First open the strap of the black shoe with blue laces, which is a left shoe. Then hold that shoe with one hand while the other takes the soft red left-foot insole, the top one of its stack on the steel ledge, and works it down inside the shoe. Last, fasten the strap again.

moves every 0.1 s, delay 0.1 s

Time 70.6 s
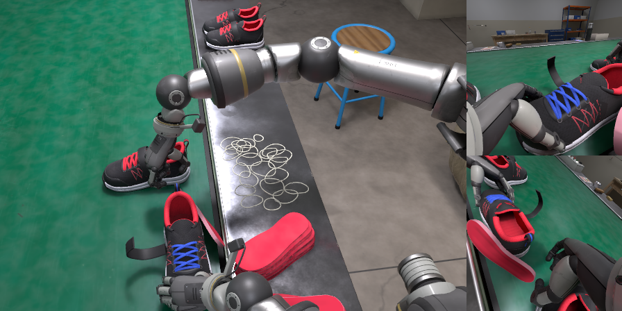C544 R466681417531595502424526440022t513515591i514563591m505536563r491533556l482533550e544625451 L477692362491579561599501514075t513505605i518418606m504417606r490413602l477419589e560651282

R505515499
R506518499
R506519499e502504504
R506517499
R504514499
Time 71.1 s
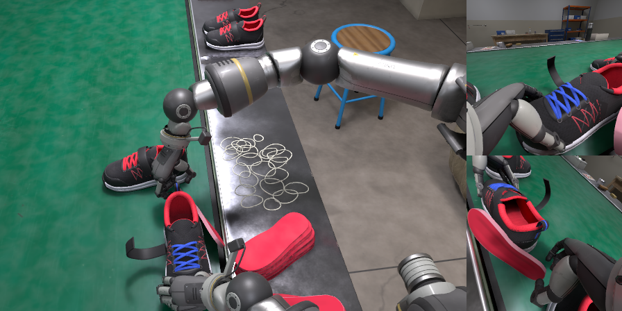C544 R469690417531595502424526440022t513515591i514563591m505536563r491533556l482533550e545628453 L477692362491578561599501514075t513505605i518418606m504417606r490413602l477419589e560651282

R504513499
R503510499
R502508499 Ll501500500
R501505499
hold
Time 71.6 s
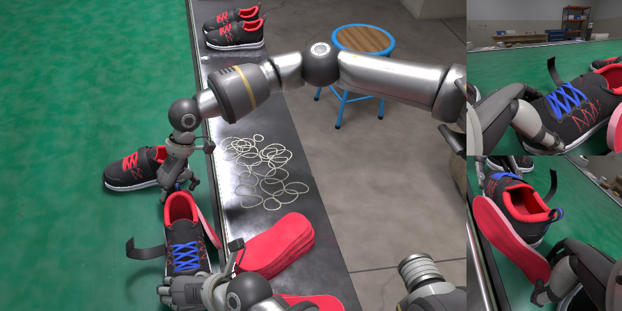C544 R471695416531595502424526440022t513515591i514563591m505536562r491533556l482533550e546630454 L477692362491579561599501514075t513505605i518418606m504417606r490413602l478418589e560651282

hold
R499500500
hold
Rt501502500i500498501
Rt501505500i500495501
Lt500460498l499501501
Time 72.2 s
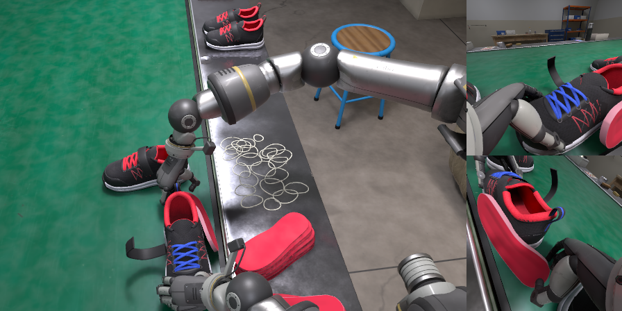C544 R470695416531595502424526440021t514516591i514563592m505536562r491533556l482533550e546631454 L477692362491578561599501514075t513505605i518418606m504417606r490413602l478418589e560651282

Ri500495500
Rt500502500i501495500
Rt500502500i501495500
Rt500502500i501495500
Rt500503500i500495500
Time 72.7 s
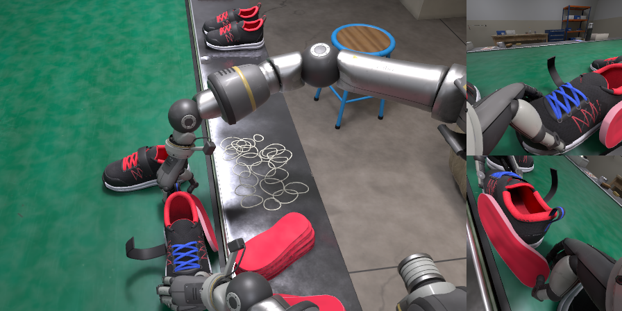C544 R470695416531595502424526440011t514521591i515554592m505536562r491533556l482533550e546631454 L477692362491578561599501514075t513505605i518418606m504417606r490413602l477419589e560651282

Rt500503500i500495500
Rt500504500i500495500
Ri501494500
Rt501504500i501494500
Ri501494499
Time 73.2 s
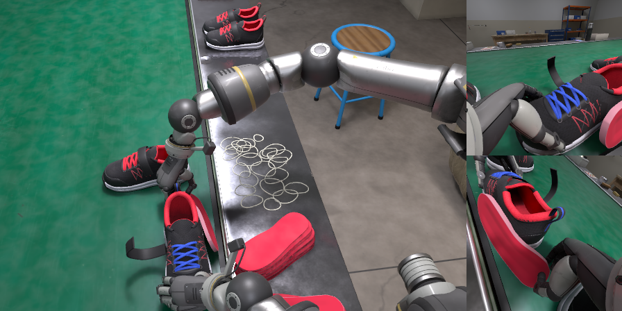C544 R470695416531595502424526440003t514526591i516547592m505536562r491533556l482533550e546631454 L477692362491578561599501514075t513505605i518418606m504417606r490413602l477419589e560651282

Rt500504500i500495499
Rt500505499i501495498
Rt500506499i501495498
Rt501503498i501496498 Ll501500500
Rt501507496i501493495m500500498r500500498l500500499
Rt501510495i502490494m500500497l501500498
Rt501510495i502491494r500500497
Rm500500497l501500498
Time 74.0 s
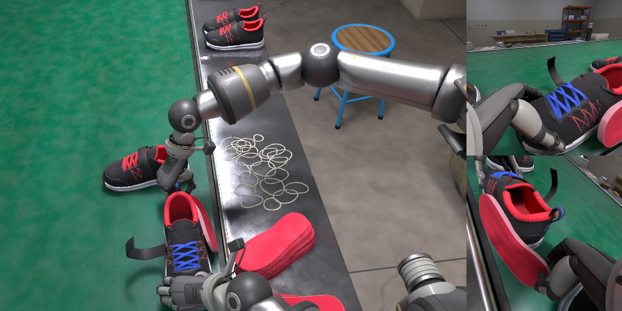C544 R470695416531595502424526440000t515528591i516543592m506536560r492533554l482533548e546631454 L477692362491578561599501514075t513505605i518418606m504417606r490413602l478418589e560651282

Rm500500497r500500498l500500498
Rr500500498l500500498 Lr500505501l500502501
Rm500500497r500500498l500500498
Rr500500498
R500499500m500500497r500500498l500501498
R501495501r500500498
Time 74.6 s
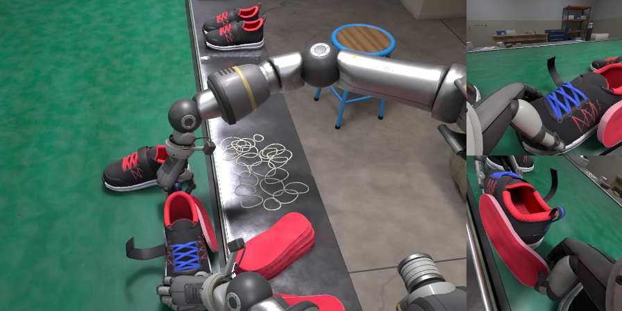C544 R470695416531595502424526440000t515528591i516543592m506536556r492533551l482533546e546631454 L477692362491578561599501514075t513505605i518418606m504417606r489413602l477419589e560651282

R503491502m500501498r500501498l500501498
R504486503
R505482504r500501499l500501499
R506480502r500501499
R507479501499500502500
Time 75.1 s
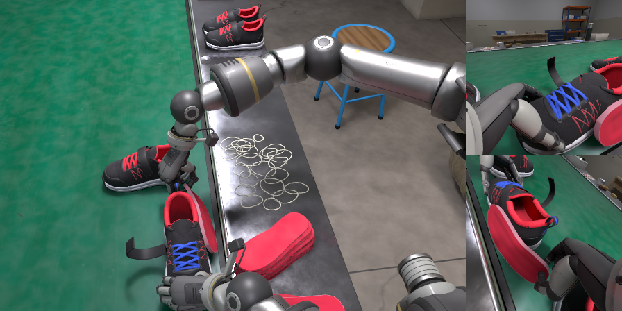C544 R472689417531595502424526440000t515528591i516543592m506537553r492534548l482535543e548627458 L477692362491578561599501514075t513505605i518418606m504417606r489413602l477419589e560651282

R508477499498500505500r500501499e512486516
R508474498497499507500
R509473496497499508500r500501500
R508474495498500508500
R508473494499501507500
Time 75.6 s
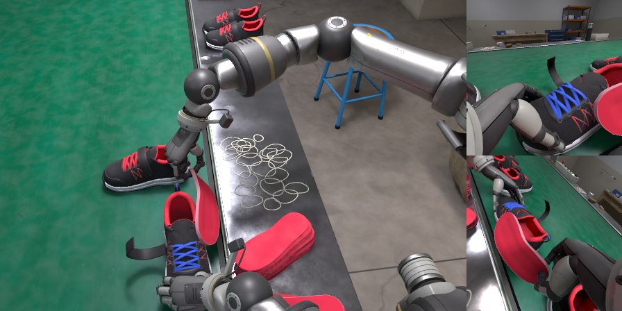C544 R476676417521598499423516439000t515528591i516544592m506537553r492535547l482535543e554621467 L477692362491579561599501514075t513505605i518418606m504417606r489413602l477419589e560651282

R508472493499503507500
R508472491500505506500e511484509
R507472489501507506500e507484505
R507471487502508506500e506486503
R507473488502507505500
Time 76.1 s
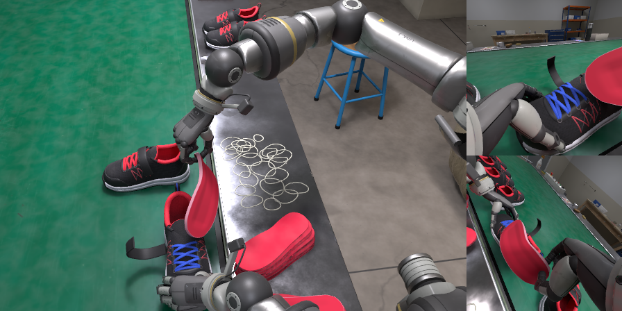C544 R481660412507600498417505445000t514528591i516544592m506537553r492536547l482535543e560614472 L477692362491578561599501514075t513505605i518418606m504417606r489413602l477419589e560651282

R505478491501505504500
R503486493501504503500
R501494497
Lr501505501l499501501
hold
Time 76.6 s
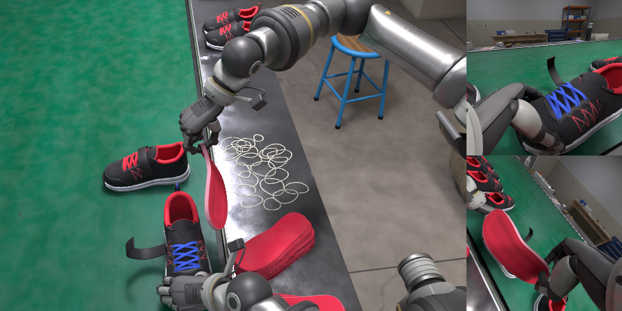C544 R483650408500600500412500453000t514528591i516544592m506537553r492536547l482535543e562610473 L477692362491578561599501514075t513505605i518418606m504417606r489413602l477419589e560651282

R500500500
hold
hold
hold
hold
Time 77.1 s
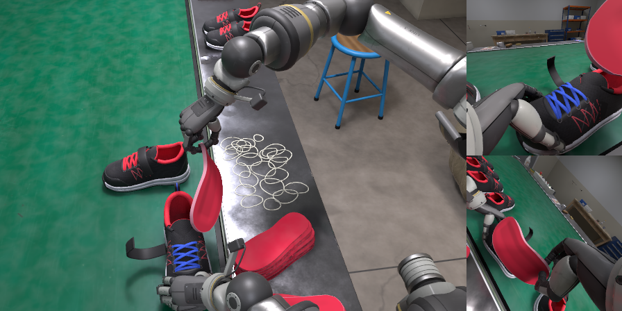C544 R483650408500600499412500453000t514528591i516544592m506537553r492536547l482535543e562610473 L477692362491579561599501514075t513505605i518418606m504417606r490413602l477419590e560651282

hold
hold
hold
hold
hold
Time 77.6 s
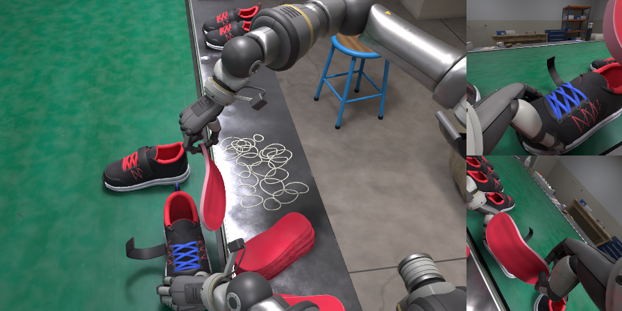C544 R483650408500600499412500453000t514528591i516544592m506537553r492536547l482535543e562610473 L477692362491579561599501514075t513505605i518418606m504417606r490413602l477419590e560651282

hold
hold
hold
hold
Lt499460498l501501500
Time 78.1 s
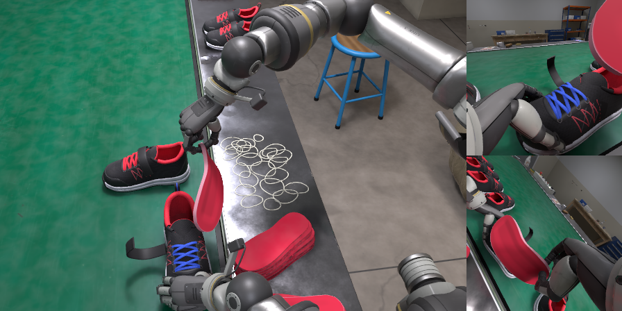C544 R483650408500600499412500453000t514528591i516544592m506537553r492536547l482535543e562610473 L477692362491579561599501514075t513505605i518418606m504417606r490413602l477419590e560651282

hold
R500499501496500498500t501507497i501492495
R502497503491500495500i501493496 Ll500499500
R503496504489500494500t501506498i500494496
R503495503488500494500t500505498
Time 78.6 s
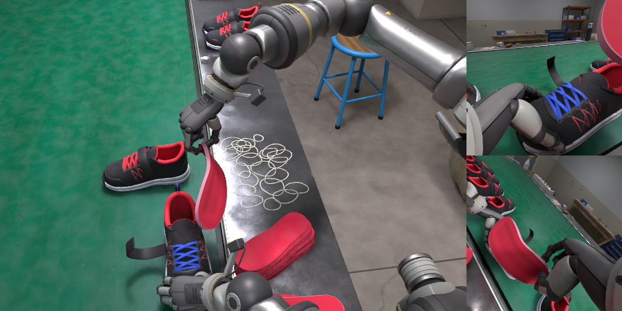C544 R484649408504600493412500453000t515528591i518543593m506537553r492536547l482535543e563611474 L477692362491579561599501514075t513505605i518418606m504417606r490414602l477420590e560651282

R503495503488500494500m500500501r500500501l500499501 Ll500501501
R503496504488500494500i500495496m500500502
R502497503491500495500i500495497r500500502l501499501
Rm500500502l501500501 Ll500499500
Rt501504499
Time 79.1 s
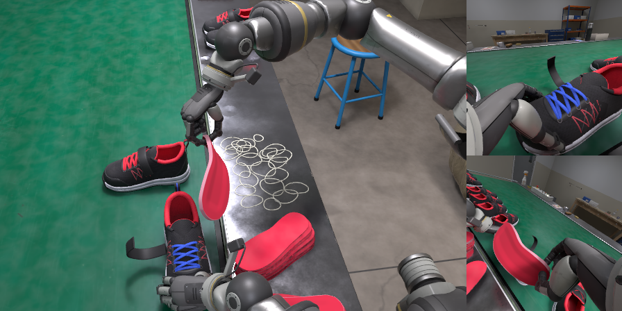C544 R486647409514595473412500453000t514528591i516544593m506537555r492536548l482534544e565614476 L477692362491579561599501514075t513505605i518418606m504417606r490413602l477419589e560651282

Rr500499501l500500501
Rm500500501 Ll500502501
hold
Rl500500501
hold
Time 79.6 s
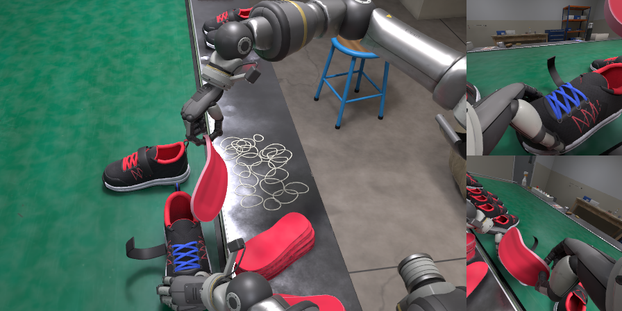C544 R486647409515595472412500453000t514528591i516544593m506537556r492535550l482534545e565614476 L477692362491578561599501514075t513505605i518418606m504417606r490413602l477419589e560651282

hold
hold
hold
hold
hold
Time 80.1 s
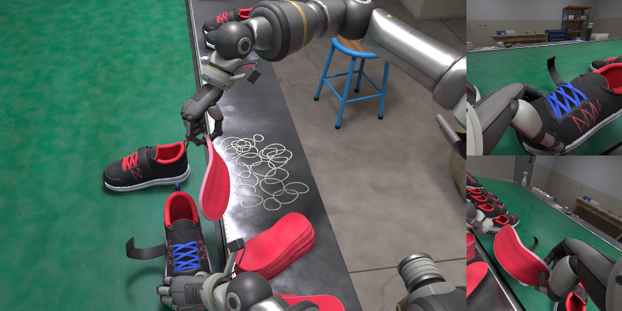C544 R486646409515595472412500453000t514528591i516544593m506537556r492535550l482534546e565614476 L477692362491578561599501514075t513505605i518418606m504417606r490413602l477419589e560651282

hold
Rm500500501
hold
hold
hold
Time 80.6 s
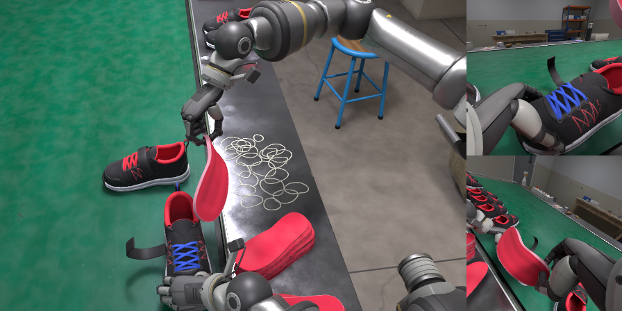C544 R486646409515595472412500453000t514528591i516544593m506537557r492535550l482534546e565614476 L477692362491578561599501514075t513505605i518418606m504417606r490413602l477419589e560651282

hold
Ri501495497r500500501
Rt501503499i501496497
Rm500500501l501499501
Ri501496498r500500501
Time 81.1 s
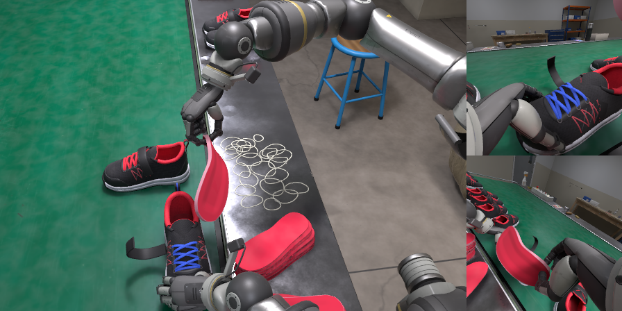C544 R486646409515595472412500453000t514528591i516544593m506537557r492535551l482534546e565614476 L477692362491578561599501514075t513505605i518418606m504417606r490413602l477419589e560651282

Rm500500502
Rt501502499r500500502l500500501
hold
Rl500500501
Ri500497498m500499501
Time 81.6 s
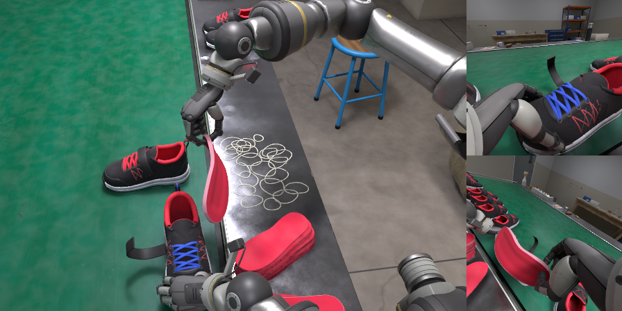C544 R486646409515595472412500453000t514527591i516544593m506537559r492534553l482533548e565614476 L477692362491578561599501514075t513505605i518418606m504417606r490413602l477419589e560651282

hold
hold
hold
hold
hold
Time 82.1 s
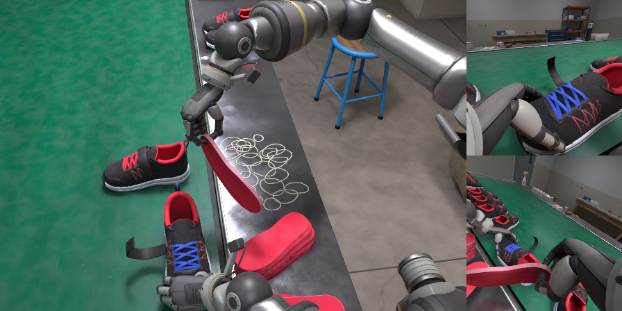C544 R486646409515595472412500453000t514527591i516544593m506536560r492534553l482533548e565614476 L477692362491578561599501514075t513505605i518418606m504417606r490413602l477419589e560651282

hold
hold
Rl500500501
hold
hold
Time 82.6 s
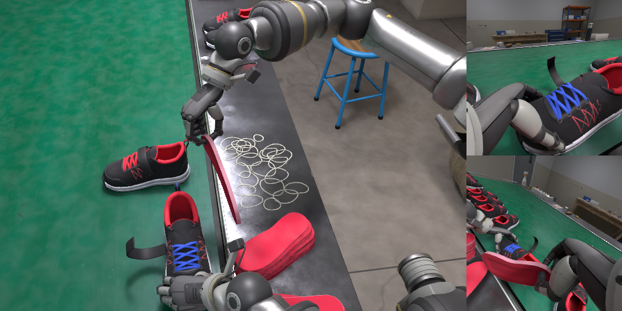C544 R486646409515595472412500453000t514527591i516544593m506536560r492534553l482533548e565614476 L477692362491578561599501514075t513505605i518418606m504417606r490413602l477419589e560651282

hold
hold
hold
hold
hold
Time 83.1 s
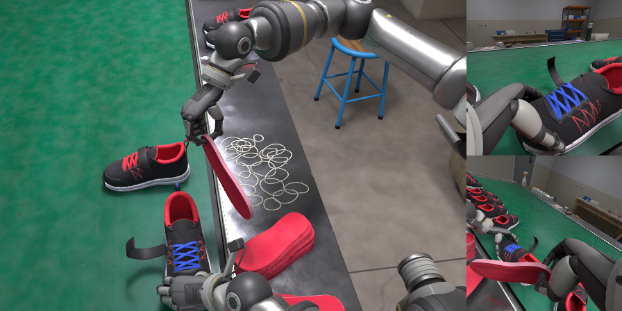C544 R486646409515595472412500453000t514527591i516544593m506536560r492534553l482533549e565614476 L477692362491578561599501514075t513505605i518418606m504417606r490413602l477419589e560651282

hold
Li499522501r500505501l501502501
hold
hold
hold
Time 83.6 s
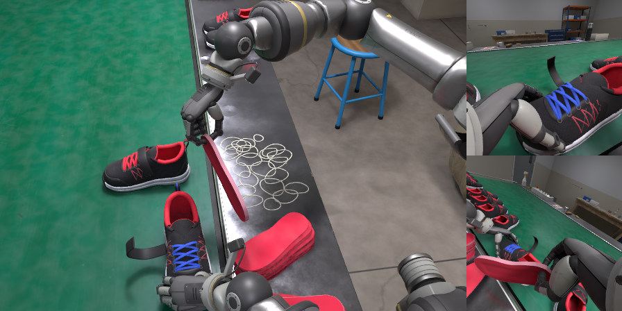C544 R486646409515595472412500453000t514527591i516544593m506536560r492534553l482533549e565614476 L477692362491578561599501514075t513505605i518418606m504417606r489413602l477419589e560651282

hold
hold
hold
hold
hold
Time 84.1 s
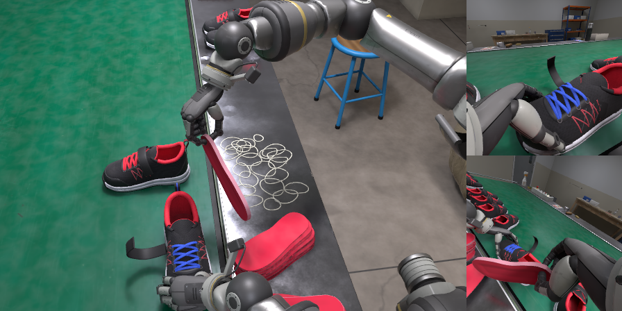C544 R486646409515595472412500453000t514527591i516544593m506536560r492534553l482533549e565614476 L477692362491578561599501514075t513505605i518418606m504417606r489413602l477419589e560651282

hold
hold
hold
R504502502502503498500t501505498i501495496
R509504503503506496500t501509496i502491494m500501499r499500499l500500498
R514505504504508494500t502513494i503488492m500500497r499500498e506494504
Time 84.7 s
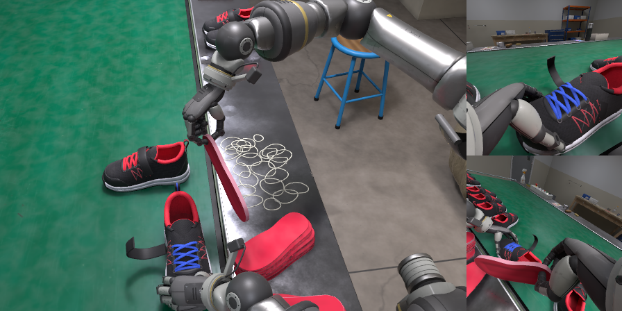C544 R487647410516595473411502455000t514528591i516544592m506536560r492534553l482533549e565614476 L477692362491578561599501514075t513505605i518418606m504417606r489413602l477419589e560651282

R517507506506510491500e507492504
R519507507507511490500m500500497r500500498l501501498
R519507507506511491500m500500497r500500498
R519507506506511491500r500500498l501501498
R519507506507511491500m500500498r500501498l500500498
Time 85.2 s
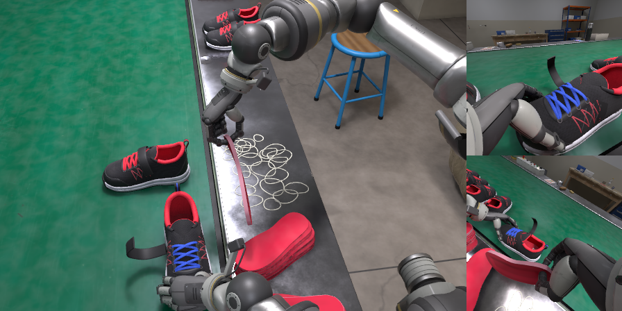C544 R497651414526594479405521475000t513528591i516543592m506537555r491534550l482534546e569611479 L477692362491579561599501514075t513505605i518418606m504417606r489413602l477419589e560651282

R519507505507511491500m500501498r500501498
R519508503506512490500r500501498l500500498
R518509502504512490500
R517509501502511490500r500501499l500501499
R517509500500511489500e502498501
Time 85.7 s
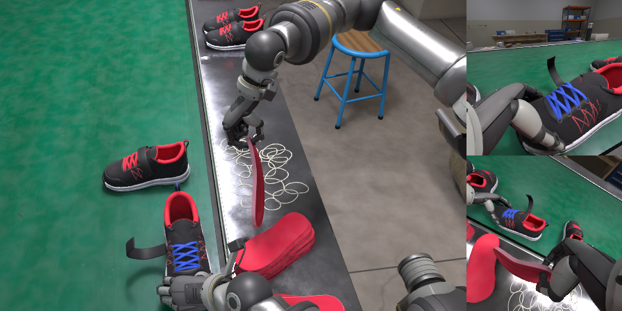C544 R508655416539590482408539499000t512528591i516543592m506537553r492536548l482534543e571611480 L477692362491578561599501514075t513505605i518418606m504417606r489413602l477419590e560651282

R517509498499512489500
R517509497498512489500
R518510497498512489500
R517510496498511490500
R517511495498511490500
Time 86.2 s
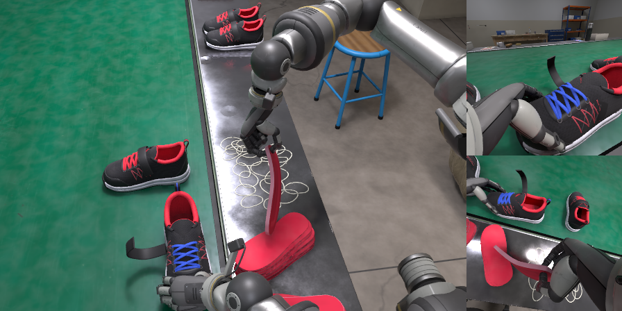C544 R519660414551580469420557518000t511528591i516542592m506537553r492536547l482535543e572611481 L477692362491579561599501514075t513505605i518418606m504417606r489413602l477419590e560651282

R517511496499512489500
R517510495499512489500
R516510494498512490500
R516511493498512490500
R516512492496512490500
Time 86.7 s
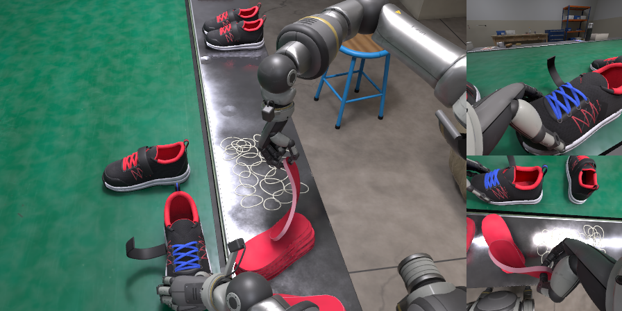C544 R528665411557568454439572532000t511528591i516542591m506537553r492536547l482535543e573614482 L477692362491578561599501514075t513505605i518418606m504417606r489413602l477419590e560651282

R516513491495512492500
R516514489494513493500
R515514488494513492500e506504504
R515514488494513492500
R514513487494512493500
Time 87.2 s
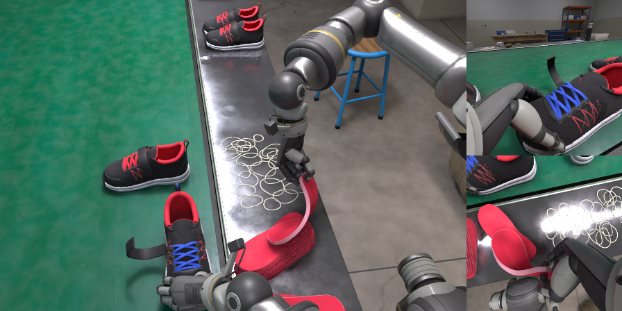C544 R537672405553554434460584537000t510528591i516542591m506537553r492536547l482535543e576618484 L477692362491579561599501514075t513505605i518418606m504417606r489413602l477419589e560651282

R512512490496510494500
R508508493497507496500
R504504496498504498500
Rt506513494
hold
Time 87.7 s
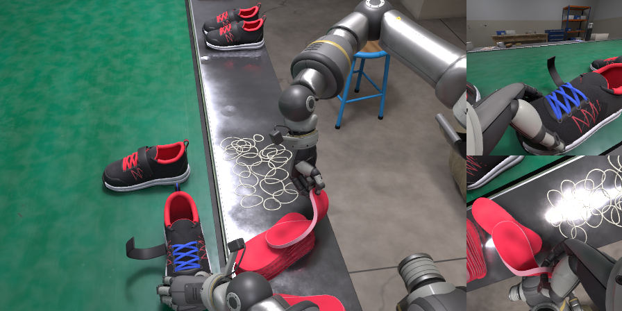C544 R542676400547545424472589536000t510528591i516542591m506537553r492536547l482535543e578620486 L477692362491579561599501514075t513505605i518418606m504417606r489413602l477419589e560651282

hold
hold
R499495499503498501500
R498489498507495502500
R498483496510493504500
R498479495512491504500
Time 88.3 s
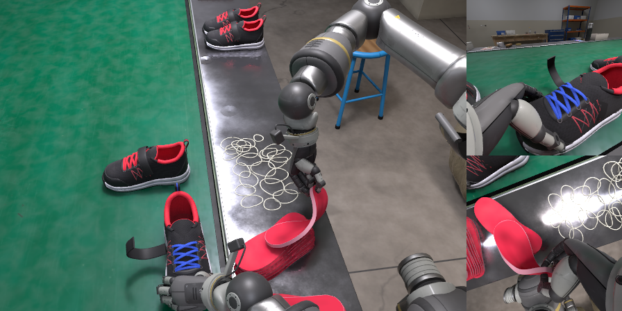C544 R541673400549551430468586540000t509528591i516542591m506537553r492536547l482535543e577619485 L477692362491579561599501514075t513505605i518418606m504417606r489413602l477419590e560651282

R497476494513490504500
R496477494514490505500
R496477494513492506500 Lm501511500r501506501l499502501
R495477495513495508500
R494477495512498510500
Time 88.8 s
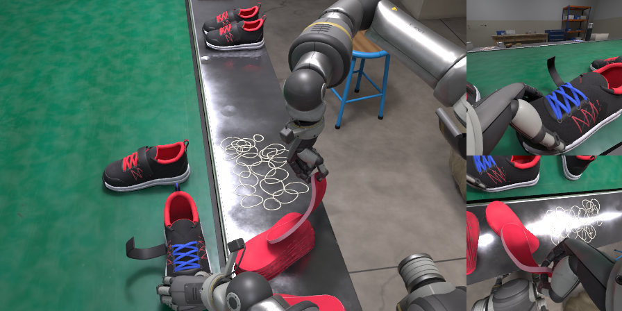C544 R540661398552572454452570554000t510528591i516542592m506537553r492536547l482535543e567609477 L477692362491578561599501514075t513505605i518418606m504417606r490414602l477419590e560651282

R493477495511500512500e490488487
R492478496511501513500e490492488
R491479496512502513500
R491480496512502513500
R489481498511501513500
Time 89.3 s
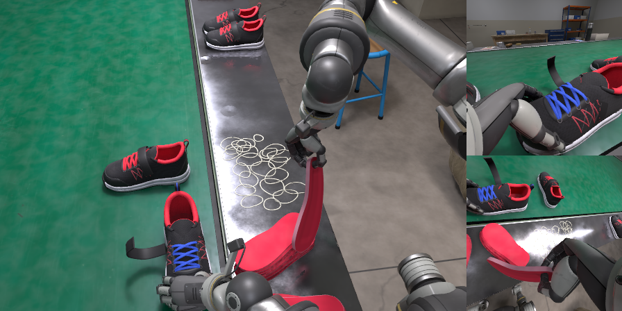C544 R535649396532590472439543567000t509529590i516542592m506537553r492536547l482535543e562601469 L477692362491579561599501514075t513505605i518418606m504417606r490414602l477420590e560651282

R481479502511501513500
R473477504511501512500 Lm499511500l501502501
R468477506511500512500
R467479508511500512500
R473484507509500510500e498489489
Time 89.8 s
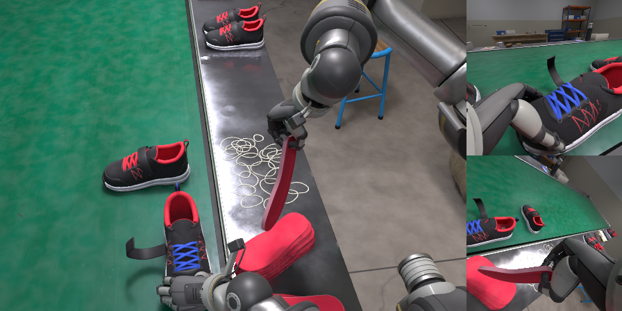C544 R521637398509599491433512574000t509529590i516542593m506537553r492536547l482535543e559592461 L477692362491578561599501514075t513505605i518418606m504417606r490414602l477420590e560651282

R481489505507500507500
R490494503504500504500
hold
hold
hold
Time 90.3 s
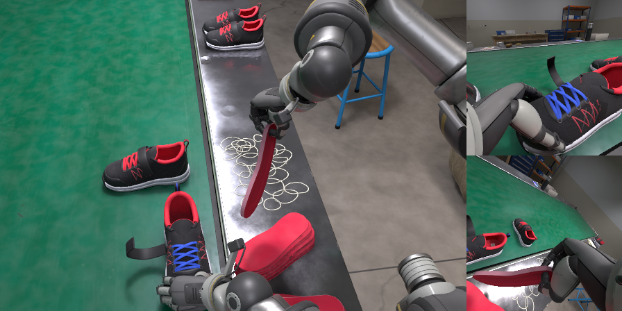C544 R514633400500600500433500574000t509529590i516543593m506537553r492536547l482535543e558589458 L477692362491579561599501514075t513505605i518418606m503417606r490414602l477420590e560651282

hold
hold
hold
hold
hold
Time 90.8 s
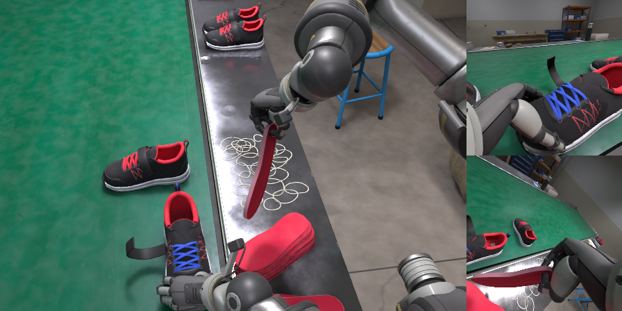C544 R514633400500600500433500574000t509529590i516543593m506537553r492536547l482535543e558589458 L477692362491579561599501514075t513505605i518418606m503417606r490414602l477420590e560651282

hold
hold
hold
hold
hold
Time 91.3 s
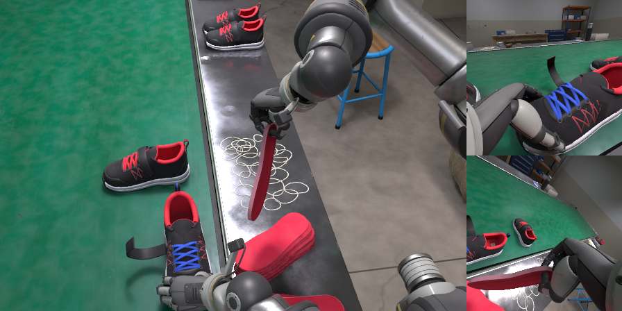C544 R514633400500600500433500574000t509529590i516543593m506537553r492536547l482535543e558589458 L477692362491579561599501514075t513505605i518418606m503417606r490414602l477420590e560651282

hold
hold
hold
hold
hold
